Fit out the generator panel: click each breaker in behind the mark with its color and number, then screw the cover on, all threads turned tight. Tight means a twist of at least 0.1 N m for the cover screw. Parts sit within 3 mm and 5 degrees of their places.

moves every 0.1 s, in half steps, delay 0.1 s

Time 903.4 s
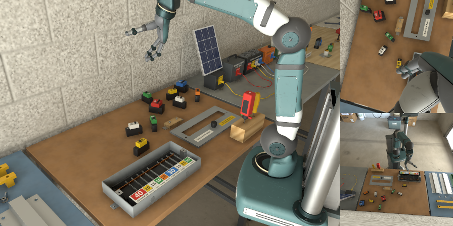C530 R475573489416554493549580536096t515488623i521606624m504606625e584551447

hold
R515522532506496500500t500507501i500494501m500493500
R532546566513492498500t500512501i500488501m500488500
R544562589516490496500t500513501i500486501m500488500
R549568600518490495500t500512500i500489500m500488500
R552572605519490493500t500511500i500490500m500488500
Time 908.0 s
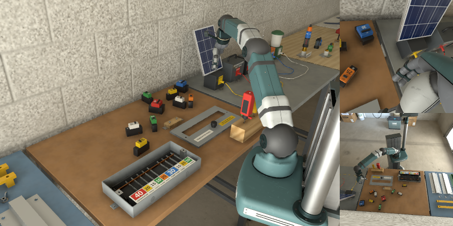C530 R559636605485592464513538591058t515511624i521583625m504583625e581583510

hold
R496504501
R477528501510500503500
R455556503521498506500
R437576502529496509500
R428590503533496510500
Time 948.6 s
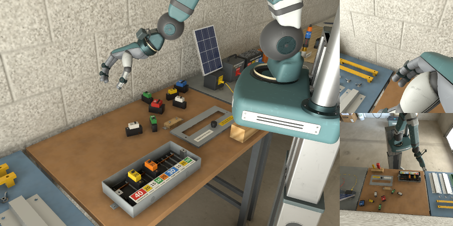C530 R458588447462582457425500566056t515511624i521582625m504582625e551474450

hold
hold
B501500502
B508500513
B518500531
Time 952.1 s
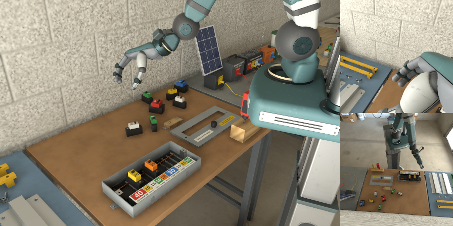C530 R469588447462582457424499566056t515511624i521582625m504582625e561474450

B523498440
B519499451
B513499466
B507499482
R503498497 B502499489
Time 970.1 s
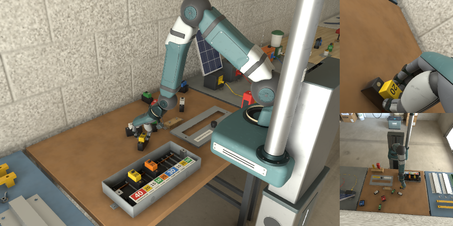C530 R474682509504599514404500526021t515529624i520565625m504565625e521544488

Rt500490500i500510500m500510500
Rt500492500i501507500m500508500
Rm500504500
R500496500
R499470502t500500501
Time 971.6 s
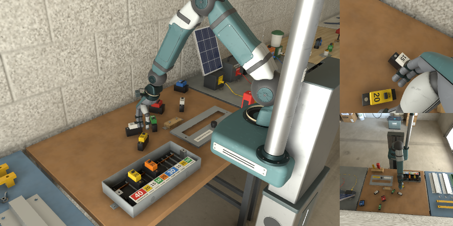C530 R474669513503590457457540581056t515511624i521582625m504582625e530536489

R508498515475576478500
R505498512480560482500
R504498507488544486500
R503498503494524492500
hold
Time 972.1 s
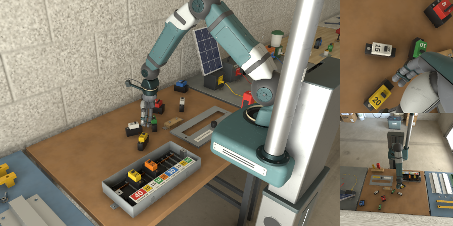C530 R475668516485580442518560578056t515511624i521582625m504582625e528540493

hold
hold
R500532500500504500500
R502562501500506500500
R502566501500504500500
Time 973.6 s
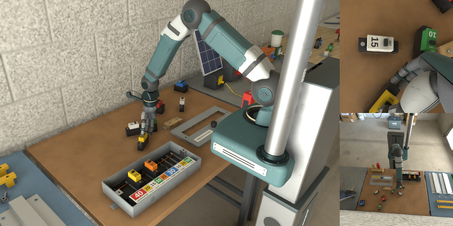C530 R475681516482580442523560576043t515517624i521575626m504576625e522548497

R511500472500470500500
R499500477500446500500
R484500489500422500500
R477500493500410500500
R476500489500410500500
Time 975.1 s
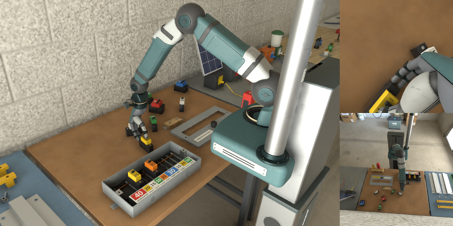C530 R473681510538580454449560561050t515514624i521579625m504580625e518552493

hold
R500494500
R500468500
R502444499501500502500t500499500i500501500m500501500
R508444494511504520500
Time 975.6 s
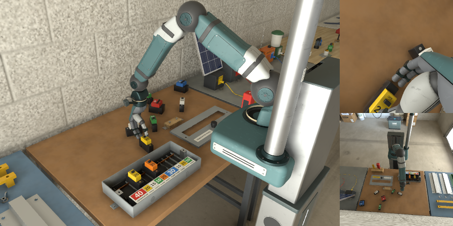C530 R473677510538580454449560562056t515511624i521582625m504582625e519550492

R516464488521506540500m500501500
R522486482528508559500
R525500478532510568500
R523504480527510562500
R517504484520508550500
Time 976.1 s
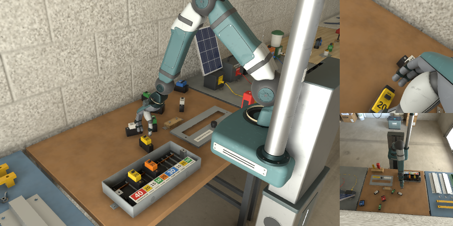C530 R476672507500596471436523573058t515510624i521583625m504583625e529535486

R511504491512504529500
hold
hold
R498502499500500500500
hold
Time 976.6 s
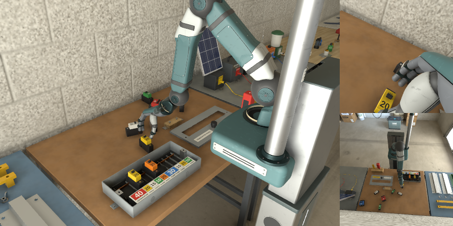C530 R478672505477595480436500577058t515510624i521583625m504583625e528537487

R499498504
R498486527502502499500
R495476557506504495500
R492482596509504492500
R492494625511504491500
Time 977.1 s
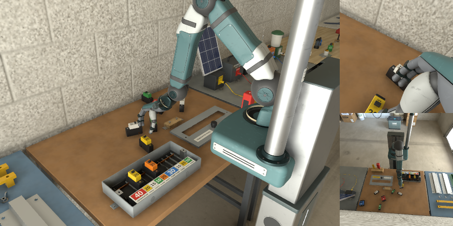C530 R477669513478596483437499578058t515510624i521583625m504583625e530535488

R491502639514504489500
R492504644512502489500
R494502644512500487500
R494502644512498487500
R492504644512498489500
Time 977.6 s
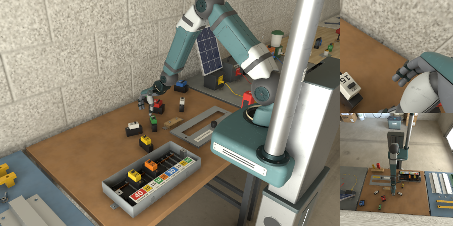C530 R474669547488599493439498579058t515510624i521583625m504583625e533541502

R492504644512496489500
R494504644510494486500
R493504642510494486500
R493504642510492486500
R491504639510492488500
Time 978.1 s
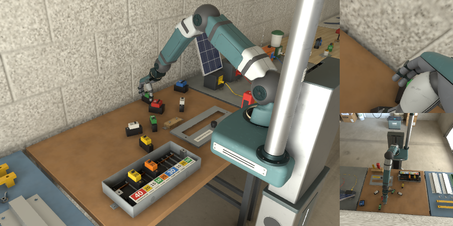C530 R472670589501600503434499576058t515510624i521583625m504583625e533556516

R493504621509492490500
R495502594507492492500
R498500556506496495500
hold
R499500502
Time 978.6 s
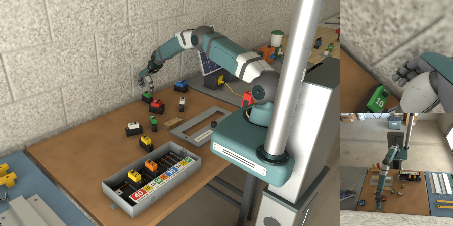C530 R471671613509599508430501572058t515510624i521583625m504583625e534577526

hold
R504502501
R534500498507496496500
R572500497515490492500
R603500498520486489500
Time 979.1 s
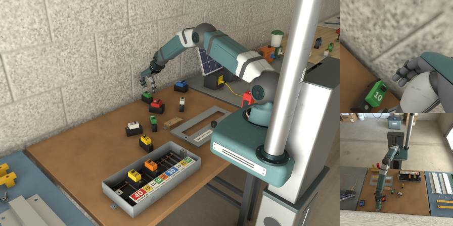C530 R473671613510599511429499571058t515510624i521583625m504583625e535575526

R616500502523486486500
R618502525524486482500
R610502550525486480500
R589504579525488480500
R570504600523490480500
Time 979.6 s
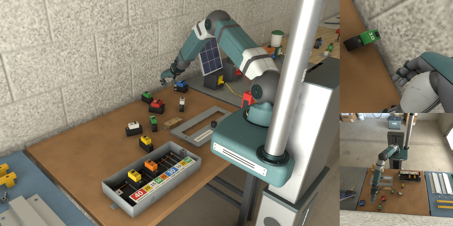C530 R505671621522591536420495560058t515510624i521583625m504583625e546563528

R556502613520490481500
R547500614520490481500
R537500599517492484500
R528502575512494487500
R515500542
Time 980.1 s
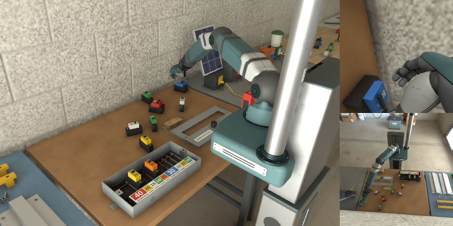C530 R517671647531580552415499552058t515510624i521583625m504583625e553581537

hold
R499498502502500501500
R500500500
R500498500t500496500i500505500m500505500
R500476500498504506500
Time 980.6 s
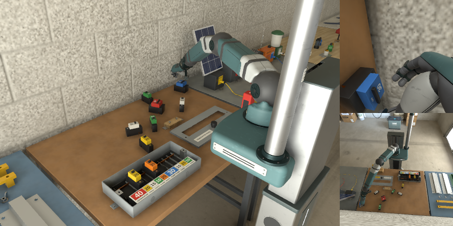C530 R519671653533577555414500551058t515510624i521583625m504583625e554586538

R499452502497512516500t500496500
R503462503491530537500
R507490506485548558500
R508508507481558570500
R509512505481560576500
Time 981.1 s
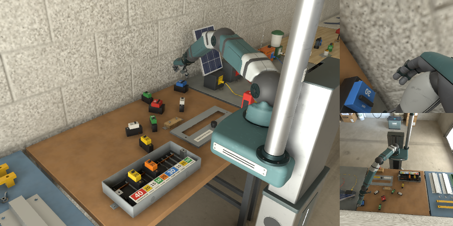C530 R520665653519589541435480573067t515506624i521588625m504588625e555582538

R507512504483562578500
R510514503483560578500
R511516503483558578500
R510518501485558579500
R508518500485556579500
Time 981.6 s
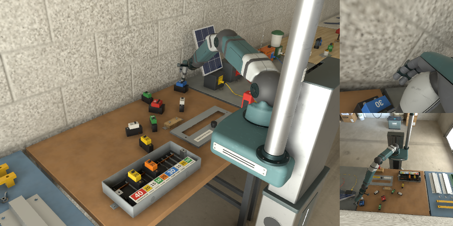C530 R520669654469591528505472596067t515506624i521588625m504588625e558583540

R508518500485552577500
R508516500487542563500
R507512498490530547500
R504506499496516526500
R502502501500506508500
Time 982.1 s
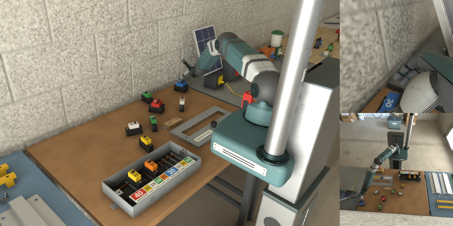C530 R520672654436567537549498587067t515506624i521588625m504588625e560586540

hold
hold
R500470500500496492500t500505500i500497500m500499500
R498446499504488480500t501520499i499487500m500493500
R496460501509472457500t500508500i500495500m500497500
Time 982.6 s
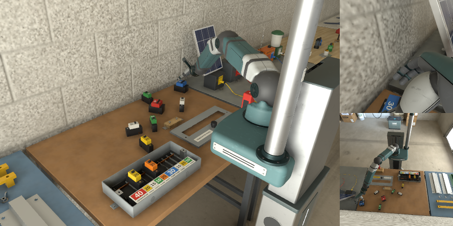C530 R521668654436567538549497587063t515509624i521586625m504587625e560585540

R493490502513458435500t501523496i499485498m500490498
R489506501515448423500t500492500i500504500m500499500
R490506499516444419500m500501500
R489506497515442421500m500504501
R489508497517442422500
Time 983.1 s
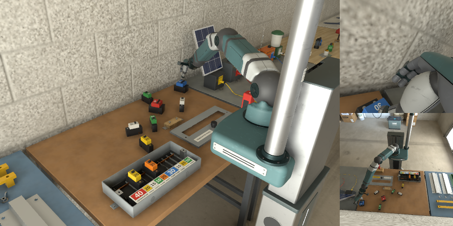C530 R520667654470591528504471596049t515516624i521580625m504581625e559582539

R489510497517440424500
R490512497517440424500
R491514495518440426500
R492512493517442430500
R495510494515452444500
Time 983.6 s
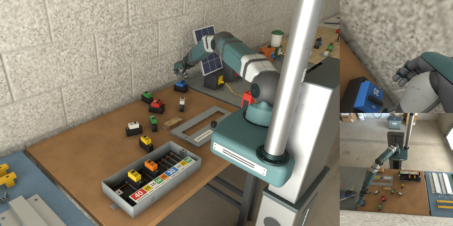C530 R520670653522587543430484569057t515511624i521583626m504583625e555586539

R497508497510466459500
R499504498506482479500
R500500500502494492500
R500500500
hold
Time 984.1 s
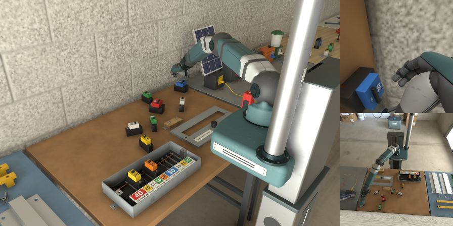C530 R519671653533577555414500551057t515511624i521583626m504583625e554586539

hold
hold
R500520500
R500542500
R500546500
R500536500t500506500i500495500m500495500
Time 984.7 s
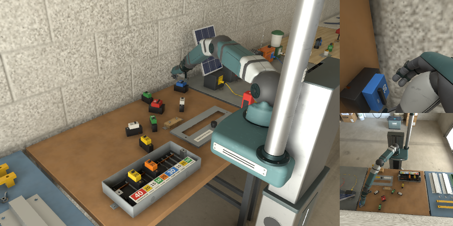C530 R519676653533577555414500551057t515511624i521583626m504583625e554591539

R500520500
R500508500t500506500i500495500m500495500
Rt500504500i500495500m500495500
Rt500502500i500498500m500499500
Rt500512498i500491499m500496499
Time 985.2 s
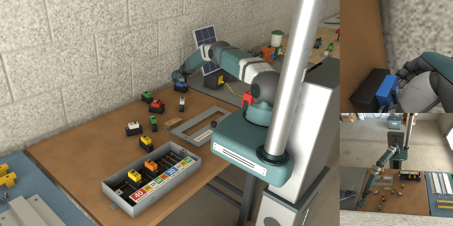C530 R519681653533577555414500551047t516516624i521578626m504578625e553595539

R500500500501498498500t501523495i500485497m500494498
Rt502527493i500483496m500492498
R500494500500500500500
R500460500t502527493i500481496m500490498
R499420498
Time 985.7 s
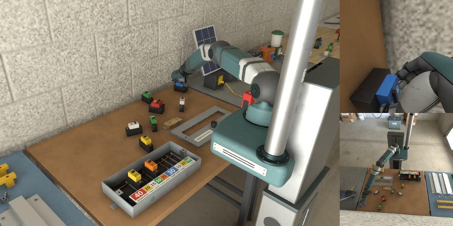C530 R519680653533577555414500551039t516521624i521575625m504575625e553595539

R494396484500498500500
R486400462500496500500
R472432427500492500500
R458464391500488500500
R453486373498486499500
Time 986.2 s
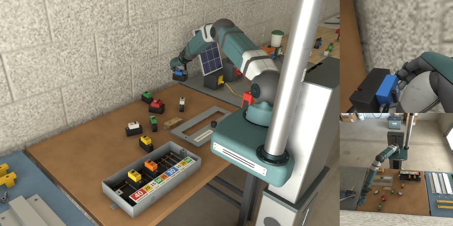C530 R516659645531576557412500548039t515520624i522574626m504575625e553569534

R451496370498486499500
R451502370498484499500
R450502368498484499500
R448500367498482499500
R448500367500480500500
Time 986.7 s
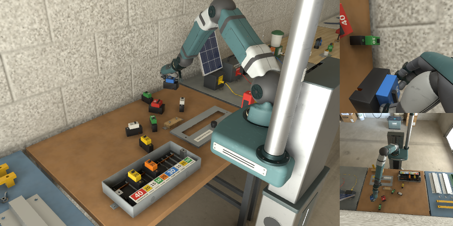C530 R503657610523576560406500535039t515520624i522574626m504574625e547549520

R447500369500480500500
R448500367498478499500
R448502367498478499500
R448502367498476499500
R448500367498474499500
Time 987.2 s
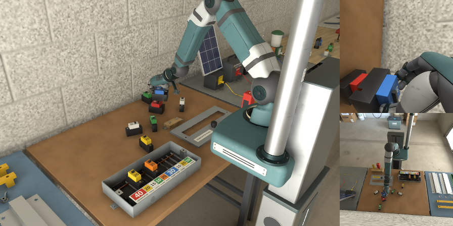C530 R489657575511576564401500516039t515520624i522574626m504574625e541538506

R448500367500474500500
R446502367499472502500
R446502367498472499500
R446500367498470499500
R447500365500470500500
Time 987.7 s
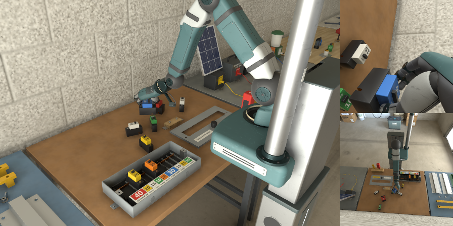C530 R475657541495576564400500492039t515520624i522574626m504574625e535534492

R447500365500470500500
R447500365498468499500
R447500365498468499500
R448506367499470502500
R455534386499474502500
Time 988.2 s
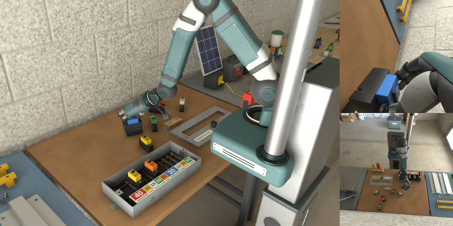C530 R463657509479576561406501467039t515520624i522574626m504574625e529532477

R466566412498480499500
R480590450498488499500
R490596478
R497576491
R499546496t503528492i498481495m501491498
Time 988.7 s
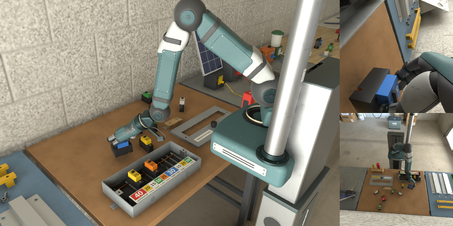C530 R454674488468577556413500451039t516520624i522574626m504574625e514546471

R501518498
hold
hold
R500502500t501514497i500490498m500495499
Rt500499500i501500500m500499500
Rt500498500i500502500m500502500
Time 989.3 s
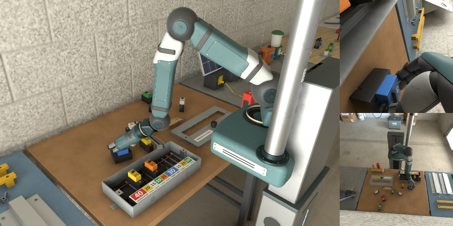C530 R454681487468577556413500450039t516520624i520574625m504574625e510551472

Rt500497500i500504500m500504500
Rt500491500i500510500m500510500
Rt500491500i500510500m500508500
Rt499494500i501509500m500504500
Rt499499500i501503500
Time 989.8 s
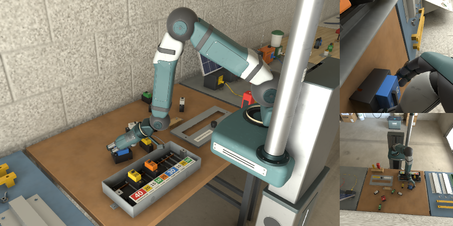C530 R454681487468577556413500451059t516510624i520584626m504584625e510551472

R500480500i500499500
R500446500t500501500i500497500
R501426502490508499500t500504500i500499500m500499500
R501432504472524496500t501511500i500495500m500497500
R499454510452542492500t500504500i500498500m500499500
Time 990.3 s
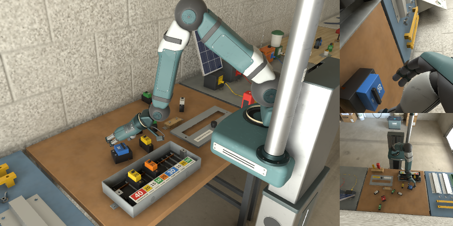C530 R454671487470578554412499453058t515511624i521584626m504583625e516543471

R498478512438560490500t500498500
R498494512432570490500
R500498515432576490500
R502500515436580491500t500498500
R504500516438582490500
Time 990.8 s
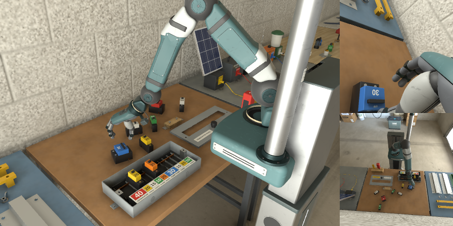C530 R455666488498600507401497517055t515512624i521582626m504582625e523536473

R504502514443584489500
R504504514447586490500
R507504512449590489500
R509504511453592488500
R511504512456592487500
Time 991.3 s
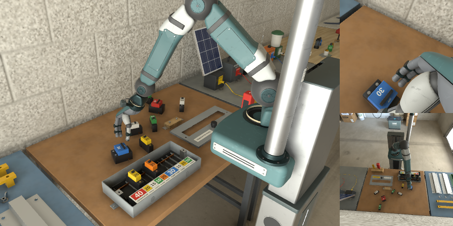C530 R456667489493591458444531577056t515512624i521582626m504582625e524536477

R512506510460594486500
R510504507465594485500
R511504505468594482500
R509502505473594479500
R508502502477596479500
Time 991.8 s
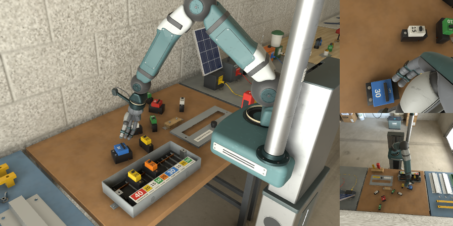C530 R458667491461577450524561576056t515512624i521582626m504582625e523538478

R508502500485586479500
R506500500491566483500
R502500499495542488500
R500500500
hold
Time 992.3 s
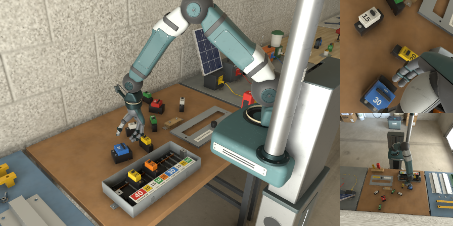C530 R458668492448580470569560540056t515512624i521582626m504582625e521539477

R500500500500500500500
hold
R500500500
R502516501
R502546499500502500500
R502564499
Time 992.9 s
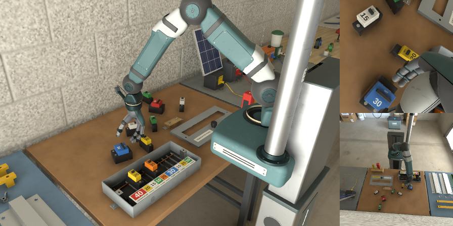C530 R459669492448580470570560539056t515512624i521582626m504582625e520540477

R500560500
R502540501t500505500i500495500m500495500
R502518501
Rt500505500i500495500m500495500
Rt500504500i500495500m500495500
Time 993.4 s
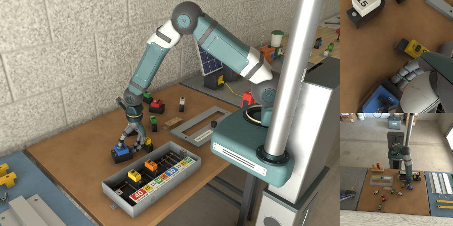C530 R459681491448580471570560539048t515515624i521578626m504578625e514548478

Rt500504500i500495500m500495500
Rt500499500i500498500m500499500
Rt500503499i500498499
Rt500507499i500496499m500499499
R497498503500486500500
R488498511500462500500m500497500
